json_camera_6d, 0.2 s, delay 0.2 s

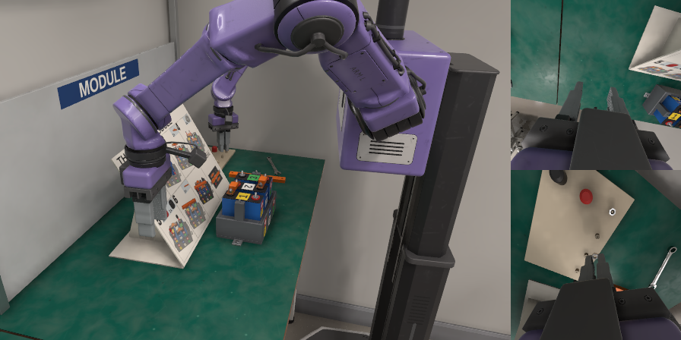R -114 -81 1465, -3 90 44, 90 -17 41, 9. L -189 95 758, -3 90 44, 18 -42 89, 46. Base. Camera 1435, 3 -90 -44
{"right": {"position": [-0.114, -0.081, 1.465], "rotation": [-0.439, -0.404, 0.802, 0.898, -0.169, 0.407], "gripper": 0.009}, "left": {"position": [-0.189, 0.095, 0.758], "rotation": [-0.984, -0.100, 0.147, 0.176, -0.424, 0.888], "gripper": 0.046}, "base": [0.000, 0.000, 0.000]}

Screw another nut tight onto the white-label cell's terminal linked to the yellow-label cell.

{"right": {"position": [-0.100, -0.080, 1.372], "rotation": [-0.918, -0.199, 0.343, 0.396, -0.389, 0.832], "gripper": 0.007}, "left": {"position": [-0.189, 0.095, 0.758], "rotation": [-0.984, -0.100, 0.147, 0.176, -0.425, 0.888], "gripper": 0.046}, "base": [0.000, 0.000, 0.000]}
